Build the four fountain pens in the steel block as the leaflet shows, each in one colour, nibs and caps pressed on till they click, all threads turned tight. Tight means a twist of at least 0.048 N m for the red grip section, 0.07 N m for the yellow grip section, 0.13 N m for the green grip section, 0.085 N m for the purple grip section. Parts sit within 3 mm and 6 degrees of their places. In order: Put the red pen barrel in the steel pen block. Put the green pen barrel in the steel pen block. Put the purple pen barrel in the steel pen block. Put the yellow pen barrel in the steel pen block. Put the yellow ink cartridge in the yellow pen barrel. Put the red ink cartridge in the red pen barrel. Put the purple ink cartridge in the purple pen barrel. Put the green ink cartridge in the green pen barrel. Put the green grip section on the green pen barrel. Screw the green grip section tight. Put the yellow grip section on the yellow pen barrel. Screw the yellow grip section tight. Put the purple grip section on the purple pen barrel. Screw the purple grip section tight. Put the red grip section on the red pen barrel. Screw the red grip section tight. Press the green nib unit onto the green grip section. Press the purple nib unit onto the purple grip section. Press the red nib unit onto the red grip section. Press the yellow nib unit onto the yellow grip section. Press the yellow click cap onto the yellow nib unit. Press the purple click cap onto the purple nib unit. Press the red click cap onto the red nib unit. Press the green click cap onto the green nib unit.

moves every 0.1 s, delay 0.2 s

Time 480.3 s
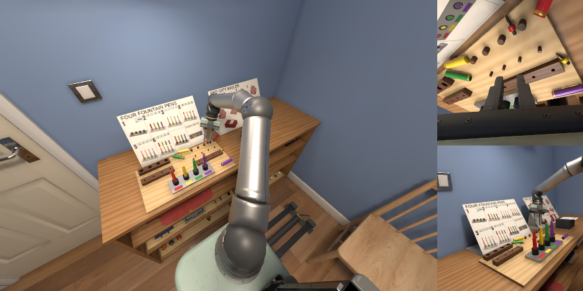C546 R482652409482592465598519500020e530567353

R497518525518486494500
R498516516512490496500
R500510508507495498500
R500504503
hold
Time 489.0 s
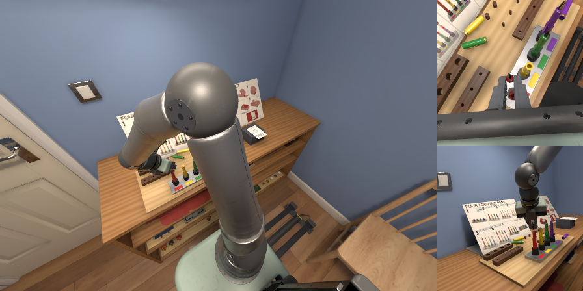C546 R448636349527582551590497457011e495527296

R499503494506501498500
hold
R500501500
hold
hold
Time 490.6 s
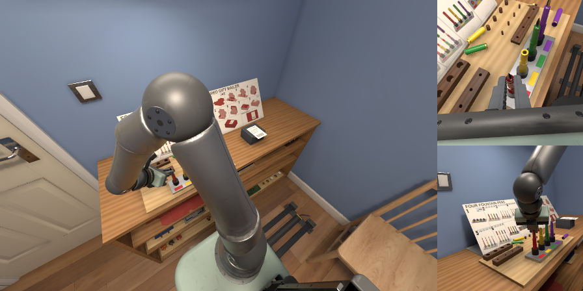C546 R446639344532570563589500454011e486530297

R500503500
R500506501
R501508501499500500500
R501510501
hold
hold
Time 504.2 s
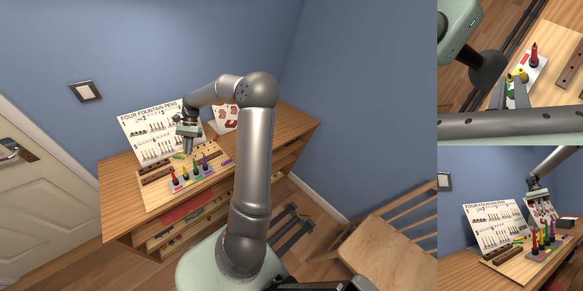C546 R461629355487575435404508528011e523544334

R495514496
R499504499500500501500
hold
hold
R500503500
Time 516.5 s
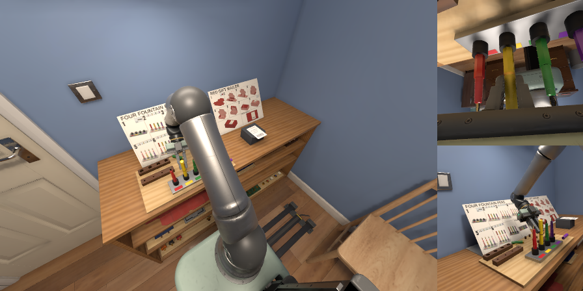C546 R458645352522570432595500531017e482549330

R501506499
R500504500
R500502500
R500501500501500500514
hold
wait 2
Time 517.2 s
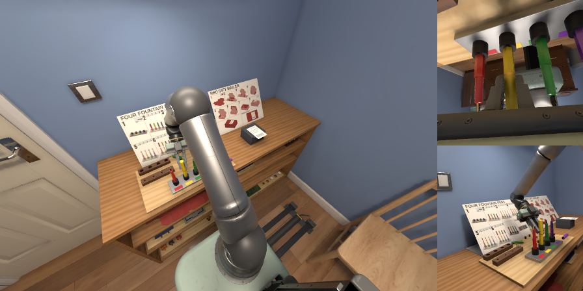C546 R458645352522570432595499531025e482549330

hold
hold
R499488504
R498476509500501500500
R500467511500505500500
R504462510500511500500
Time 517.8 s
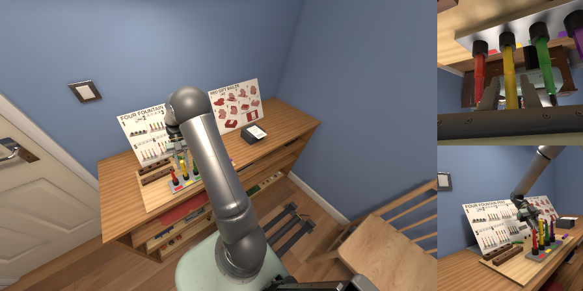C546 R458641353522570433595499531031e483548329

R513458510501519500500
R523458512500526500500
R533464515500529500500
R539473516500530500500
R544486518500530500500
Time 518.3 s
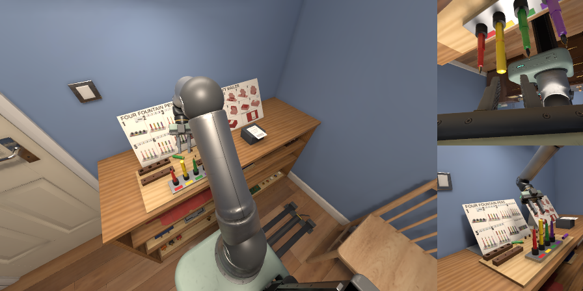C546 R465620360499571430600499497031e496539323

R547498520500530500500
R546512519500530500500
R543522518500529500500
R538533517501529500500
R534542516501527500500
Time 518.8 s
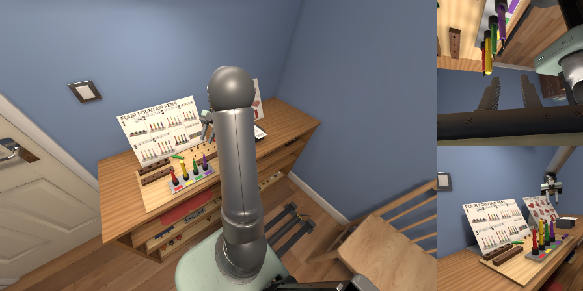C546 R490618370460571442582499443031e510536324

R529548512500518500500
R525553510500509500500
R519556507501504500500
R514555504
R507545501
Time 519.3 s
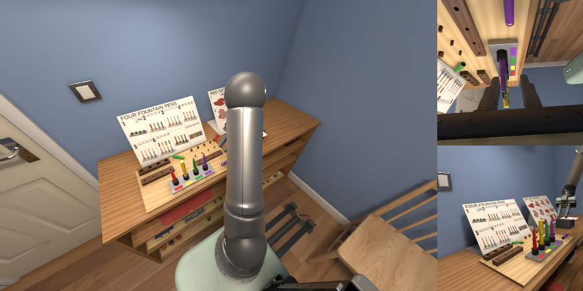C546 R507643377442571460557500418031e517546337

R503532500
R500517500
hold
hold
hold
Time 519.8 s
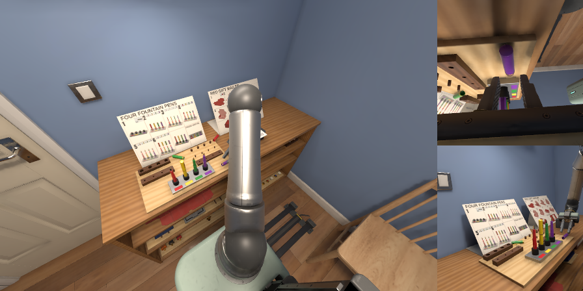C546 R509662378442571460557500418031e519554344

R498507498
R496513496499500500500
R495514497
R496511497
R498506498
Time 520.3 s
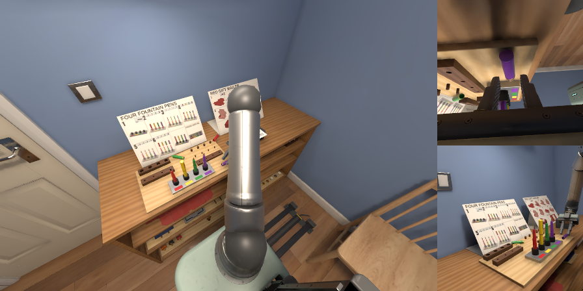C546 R508665377442571460557500418031e518556346

R499502499
hold
R500500500500500500491
hold
hold
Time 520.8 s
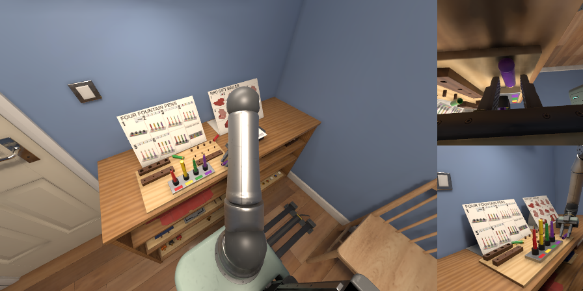C546 R507667376442571460557500418031e518556347

hold
R500500500500500500494
hold
R500500500500500500491
R500500500500500500491
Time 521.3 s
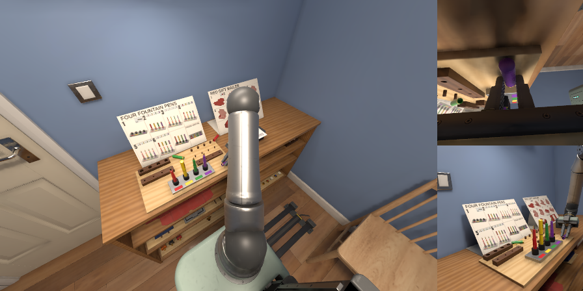C546 R507667376442571460557500418017e518556347

R500500500500500500492
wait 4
R500487500
R499474500502499501500
R497474499508493505500
R494480498515486509500
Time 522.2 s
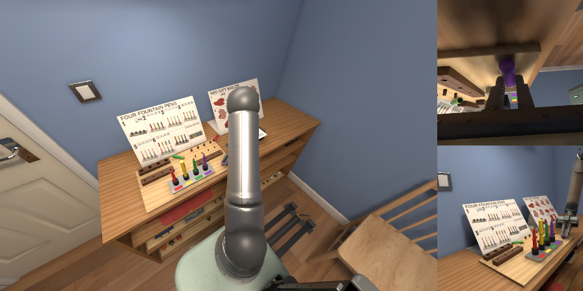C546 R507663376442571460557500418017e518553343

R492483498520482512500
R492484497521481513500
R492486497522481512500
R491486497523481511500
R490485497523480511500
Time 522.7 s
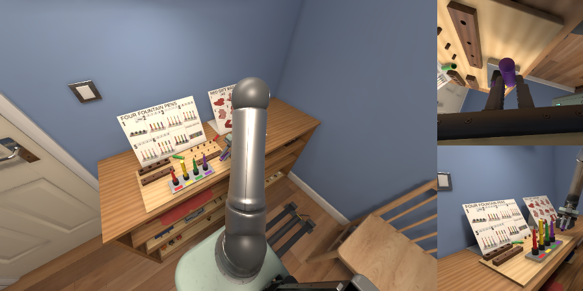C546 R504653375439571466574536443017e522544335

R490485497523480511500
R491486496523481510500
R491485496523481509500
R490485497524480508500
R490486497524480508500
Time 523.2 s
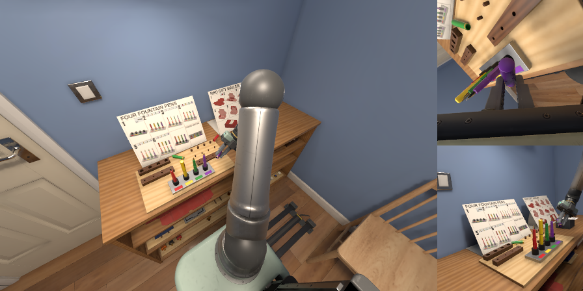C546 R498645373435572475575566496017e524537325

R490486496524480508500
R490486496524480507500
R490486496524480507500
R489487497524480506500
R489487497525480506500
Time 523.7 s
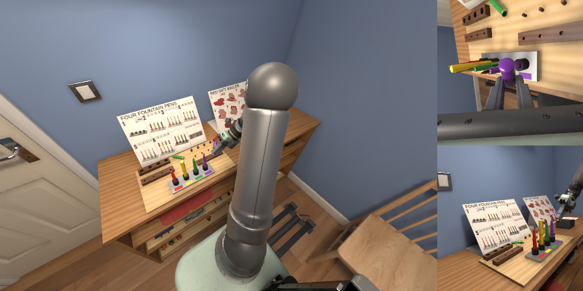C546 R493637371433572483555564553017e525531315

R489486496525480505500
R490486496525481505500
R489487495525481504500
R488488495525481503500
R489490496523482503500
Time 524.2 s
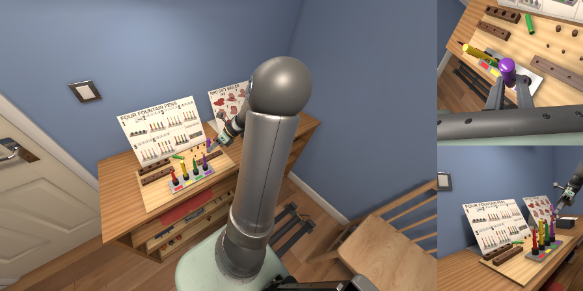C546 R487630369431571490525536590017e524528307

R492496497517487502500
R495503498511492501500
R497504499505496501500
R499502500
hold
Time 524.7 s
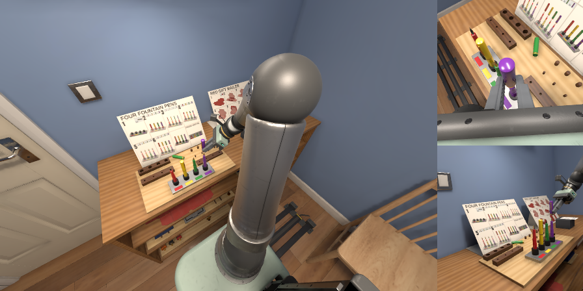C546 R482627367429570497496500600017e523525301

hold
R500504500500500499500
R500510500
R500516500
R500519500
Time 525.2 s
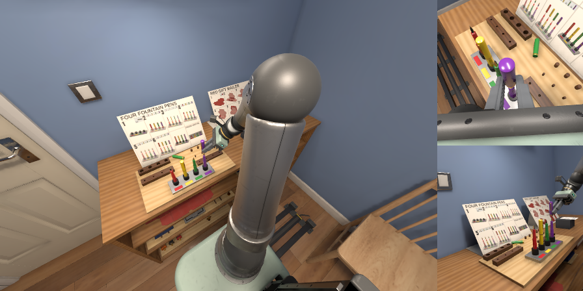C546 R482629367430571497496500600017e523526303

R500516500
R500513500
R501511500
R500509500
R500506500
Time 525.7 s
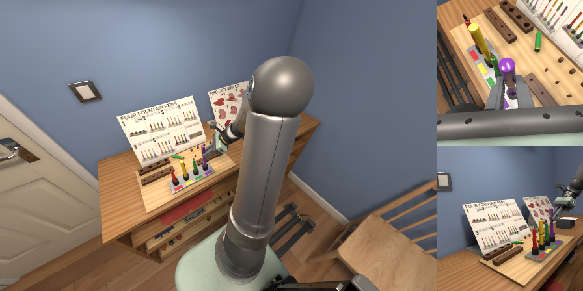C546 R482637367429571497496500600017e525528309

hold
hold
hold
R500501500499500499500
R500502500499500498500
R500504500499500498500
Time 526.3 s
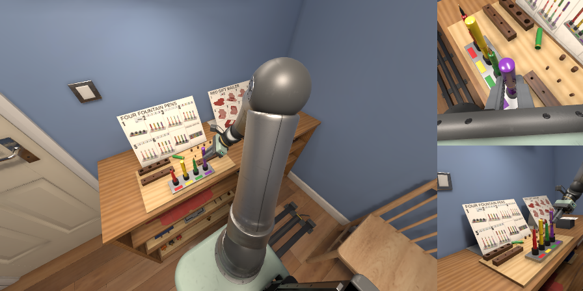C546 R482639367430571497496500600017e525529310

R500505500
R500506500
R500505500
R500503500
hold
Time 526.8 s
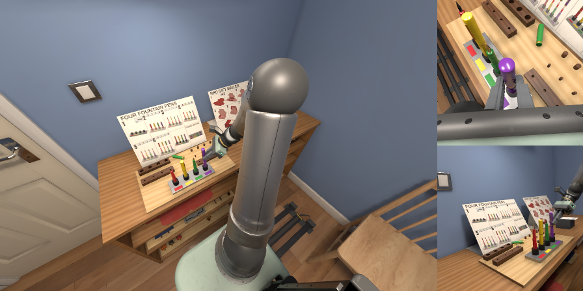C546 R482642367431572496496502600017e525530312

hold
R501501500
R501502500
R500504500
R500505500
R500507499
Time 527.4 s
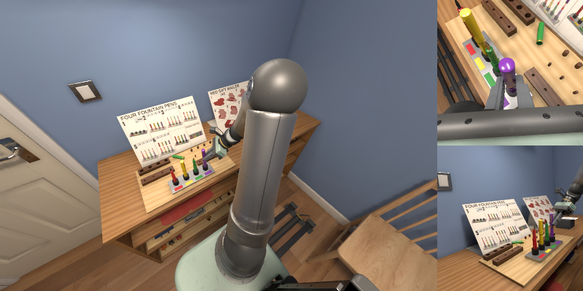C546 R482643367431572496496502600017e525530312

R500509499
hold
hold
R499506499
R499503499
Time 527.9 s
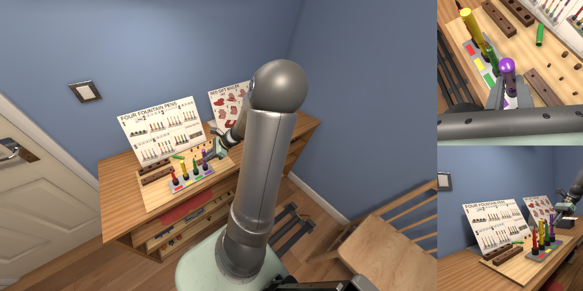C546 R482643367429571497496501600017e526530314

R500500499
R500498499
hold
hold
hold
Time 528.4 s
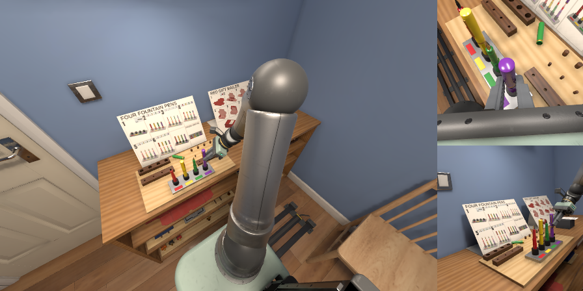C546 R482643367431572496496502600017e525530312

R500501500503500501500
R500502500504500502500
R500503500
R500505500501500500500
R500507500
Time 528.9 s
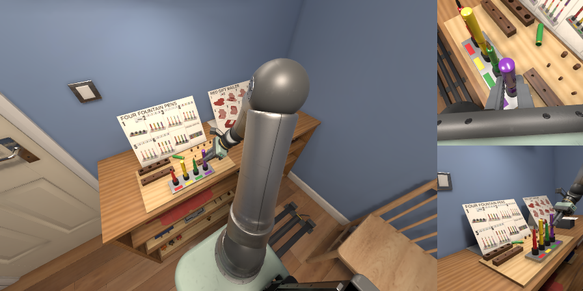C546 R482643367430571499496498600017e526530312

R500508500
R500508500
hold
hold
R498500500
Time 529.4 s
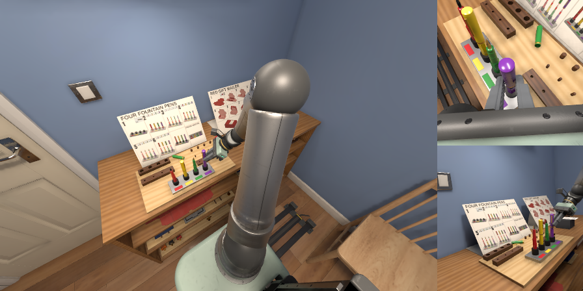C546 R482643367429570499496497600017e526530313

R500491499
R500493500
hold
hold
hold
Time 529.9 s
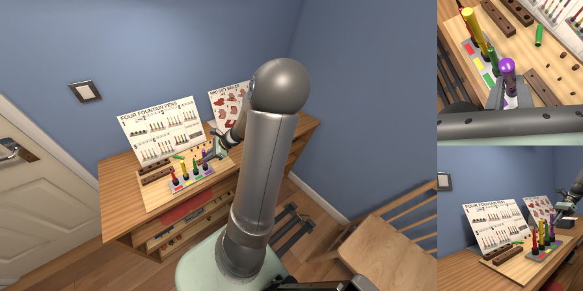C546 R482642367430572499496498600017e526529311

R500501500
R500502501
R500504501
R500505500
R500507500
R500509500
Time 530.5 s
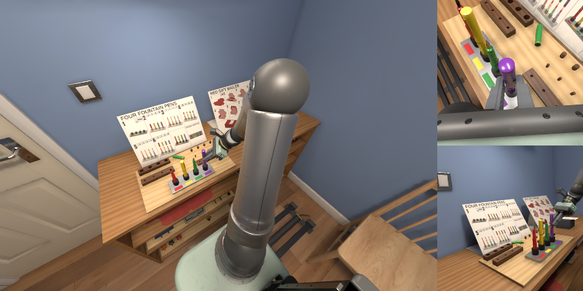C546 R482643367430571499496498600017e526530312

hold
hold
hold
hold
hold
